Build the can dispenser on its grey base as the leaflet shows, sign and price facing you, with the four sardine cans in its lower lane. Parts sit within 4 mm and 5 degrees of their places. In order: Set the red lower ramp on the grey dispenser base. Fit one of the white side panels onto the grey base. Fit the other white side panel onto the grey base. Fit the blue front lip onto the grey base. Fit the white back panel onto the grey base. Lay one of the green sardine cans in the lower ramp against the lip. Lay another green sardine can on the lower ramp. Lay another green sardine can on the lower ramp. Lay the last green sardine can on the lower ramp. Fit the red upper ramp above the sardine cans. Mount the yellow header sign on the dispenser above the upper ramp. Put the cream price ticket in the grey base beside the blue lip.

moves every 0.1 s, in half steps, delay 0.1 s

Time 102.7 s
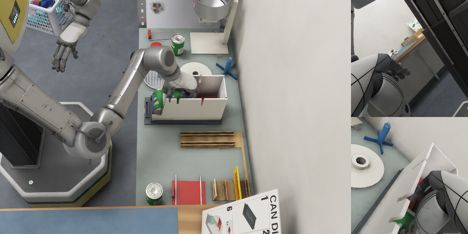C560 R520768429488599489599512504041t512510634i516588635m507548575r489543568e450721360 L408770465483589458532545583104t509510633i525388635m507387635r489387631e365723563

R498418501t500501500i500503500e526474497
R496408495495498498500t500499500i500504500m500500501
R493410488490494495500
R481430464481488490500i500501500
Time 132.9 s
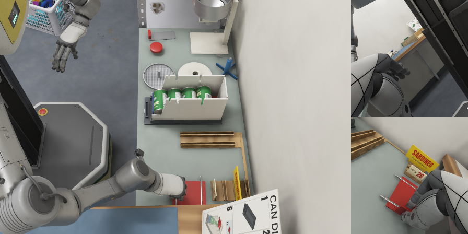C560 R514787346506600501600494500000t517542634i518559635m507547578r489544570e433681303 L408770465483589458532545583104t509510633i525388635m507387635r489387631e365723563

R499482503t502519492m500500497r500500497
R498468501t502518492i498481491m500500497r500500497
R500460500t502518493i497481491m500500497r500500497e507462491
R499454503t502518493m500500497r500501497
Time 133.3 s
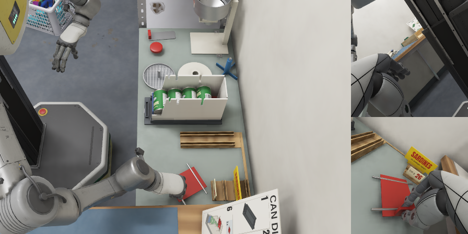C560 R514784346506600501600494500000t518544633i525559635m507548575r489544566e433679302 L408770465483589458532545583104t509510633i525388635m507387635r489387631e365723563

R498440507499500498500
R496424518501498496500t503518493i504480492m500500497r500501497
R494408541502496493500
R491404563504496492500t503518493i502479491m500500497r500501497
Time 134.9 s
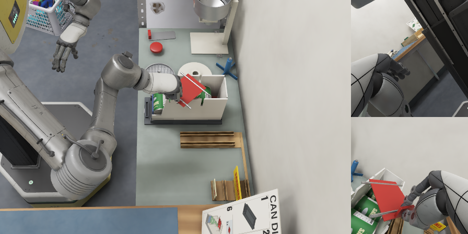C560 R511740414530595503595470504000t518545633i527559635m507549568r489546560e461681325 L408770465483589458532545583104t509510633i525388635m507387635r489387631e365723563

R495510557497500492500t507516494i496478489
R496516525500500494500t507517493i501480491
R498514505t507518493i503481492
Rt507519493
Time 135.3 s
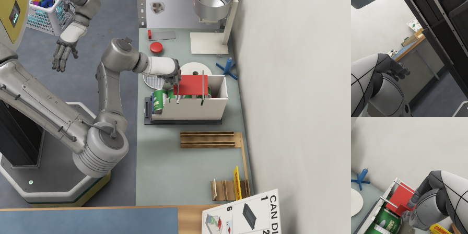C560 R511742427535594501594465503000t517543633i517559635m507549568r489546560e466688338 L408770465483589458532545583104t509510633i525388635m507387635r489387631e365723563

Rt507518493
R497498499t507518493
Rt507518493
Rt507518493
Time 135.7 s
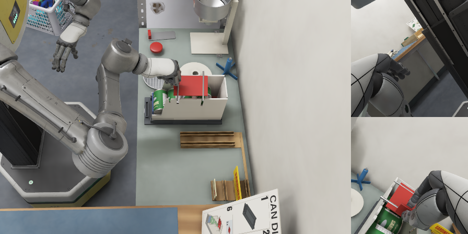C560 R511743427535594501594465503000t517544633i517560635m507549568r489546560e466689339 L408770465483589458532545583104t509510633i525388635m507387635r489387631e365723563

R497498497t507518493i504480491
Rt507518493
Rt507517493i503479491
R497498499t507517493i500478490
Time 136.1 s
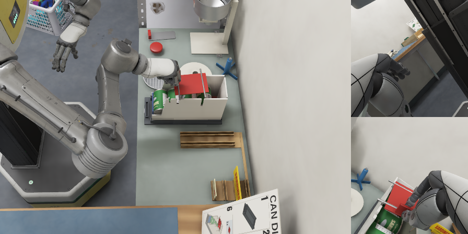C560 R511743427535594501594465503000t518544633i522560636m507549568r489546560e466689338 L408770465483589458532545583104t509510633i525388635m507387635r489387631e365723563

Rt507517493
Rt507517493i504480491
R497500499501498502500t507517493
R499502498501492504500t507517493i503479491
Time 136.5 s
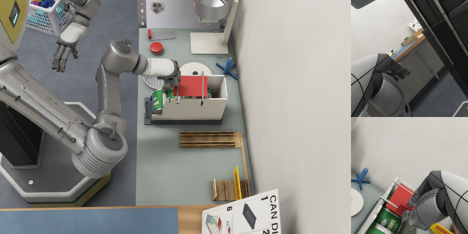C560 R511743427535594501594465503000t517544633i518560635m507549568r489546560e466689338 L408770465483589458532545583104t509510633i525388635m507387635r489387631e365723563

R499504498503488503500t507517493i501478490
R499504496505488502500t507516494i498477489
R499506496503490503500t507516494i495477489
R497510499t508517493i501479490
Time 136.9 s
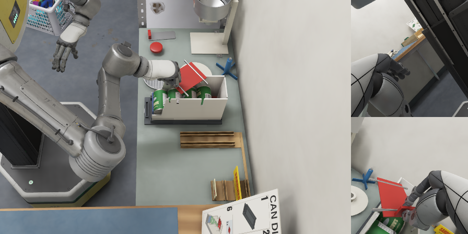C560 R511744427533594505594467509000t518544633i521560636m507549568r489546560e465687335 L408770465483589458532545583104t509510633i525388635m507387635r489387631e365723563

R498514501t509518493i503480491e501500502
R500516500501500502500t508518493i503481492
R502514499501500508500t509518493
R502512499499500515500t509518493
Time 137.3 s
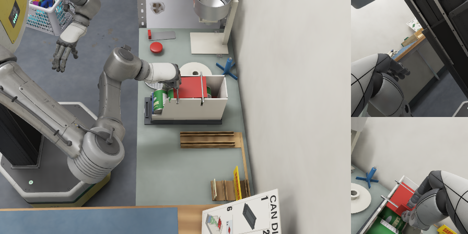C560 R511747427531595507594468511000t517543634i517559635m507549568r489546560e464687335 L408770465483589458532545583104t509510633i525388635m507387635r489387631e365723563

R504508499501500519500t509518492
R506506500499500520500t509518492i504481491
R506504500498500518500t508519493
R504504501500500517500t508519493i502480491
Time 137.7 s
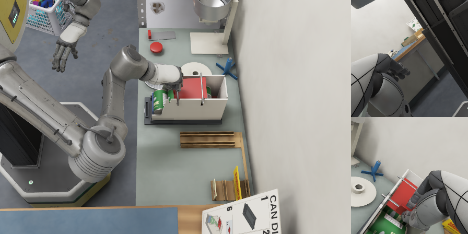C560 R512750427519598506597481511000t517543633i519559635m507549568r489546560e466685335 L408770465483589458532545583104t509510633i525388635m507387635r489387631e365723563

R502502499500500513500t508517494i497476489
Rt509518493
Rt509517493i501478490
Rt510519492i503480491
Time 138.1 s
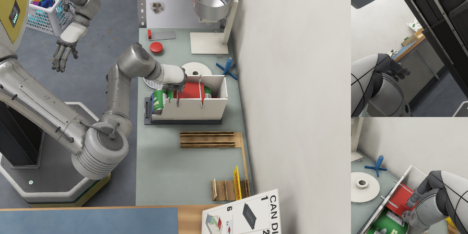C560 R512751427510599506599490511000t517543634i519559635m507549568r489546560e467683335 L408770465483589458532545583104t509510633i525388635m507387635r489387631e365723563

Rt510519492i504481491
Rt510519493
R500500500499500503500t506510497i502489496
R500504500496500506500t501500500i494497499
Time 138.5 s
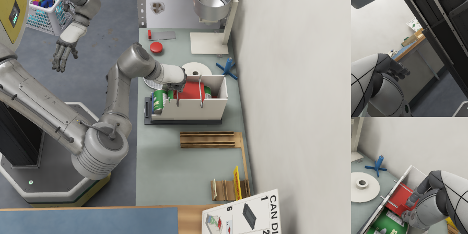C560 R512751427510599506599490511000t517544633i524560636m507549568r489546560e467683335 L408770465483589458532545583104t509510633i525388635m507387635r489387631e365723563

R501504502496500506500t500499500i494500499e512488510
Rt500499500
Rt500499500i499500500
Rt500499500i499501500
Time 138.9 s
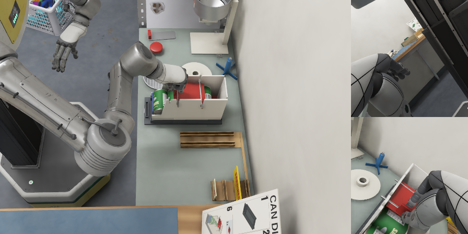C560 R512752427506600504599493511000t517541634i518561635m507549568r489546560e469681337 L408770465483589458532545583104t509510633i525388635m507387635r489387631e365723563

Rt499496500i499504500
Rt499493500i499507500m500499505r500498505
Rt499494500i499505500m500499504r500499506
Rm500499508r500499507
Rm500500505r500499506
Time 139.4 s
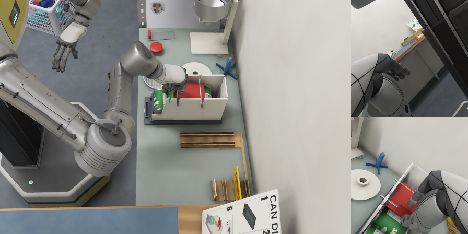C560 R512752427506600504599493511006t516535634i517567635m507548571r489545564e469681337 L408770465483589458532545583104t509510633i525388635m507387635r489387631e365723563

Rm500501504
R499488498m500500502r500499503
R499468498m500500502
R508454499m500500502
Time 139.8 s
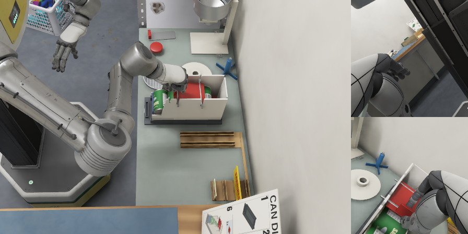C560 R512751427506600504599493511008t516534634i516568635m507548577r489543570e469681337 L408770465483589458532545583104t509510633i525388635m507387635r489387631e365723563

R524454502499502498500m499500502
R555462505499506496500m499500502e521470518
R592474507498508494500e527474533
R620490507498508494500m500500501e526486542
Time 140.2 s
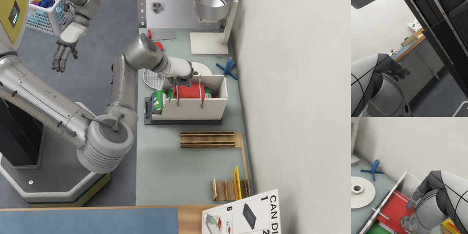C560 R518743427508600504599492509007t516534634i516568635m507547579r489543571e471675338 L408770465483589458532545583104t509510633i525388635m507387635r489387631e365723563

R628500506497508492500e526498552
R623508504498510490500e522506556
R610514503498510488500e519514557
R581522500498508490500e512520549
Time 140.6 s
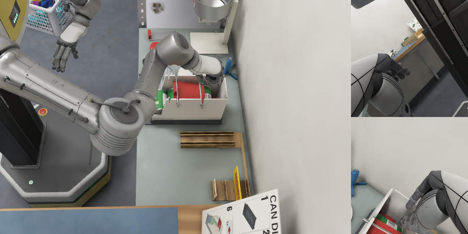C560 R544742429512599501599488504007t516534634i516568635m507547580r489543571e477673348 L409770465483589458532545583104t509510633i525388635m507387635r489387631e365723563

R547530500499504492500
R518532498
R504534499
R497526497501502497500
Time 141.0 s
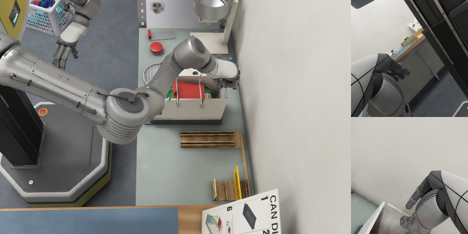C560 R557748429516599500599484500007t516534634i516568635m507547580r489543571e478678355 L408770465483589458532545583104t509510633i525388635m507387635r489387631e365723563

R491514499
R485502499
R487498498
R489498498
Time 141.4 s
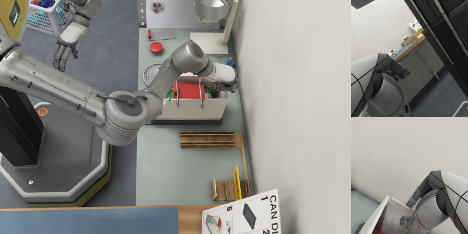C560 R556752429517598500598483499007t516534634i516568635m507547580r489543571e477681355 L408770465483589458532545583104t509510633i525388635m507387635r489387631e365723563

R491498499
hold
hold
R499496498
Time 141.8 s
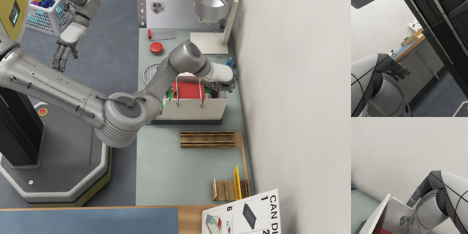C560 R554752429517598500598483499007t516534634i516568635m507547580r489543571e477681355 L408770465483589458532545583104t509510633i525388635m507387635r489387631e365723563

R504490499
R506476498
R504460499e509470497
R499460498
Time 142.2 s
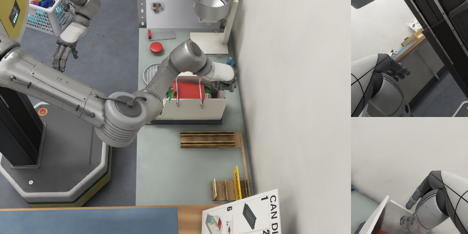C560 R555750429517598500598483499007t516534634i516568635m507547580r489543571e477680355 L408770465483589458532545583104t509510633i525388635m507387635r489387631e365723563

R497478499
hold
hold
R501490478501500502500t500499500i500501500
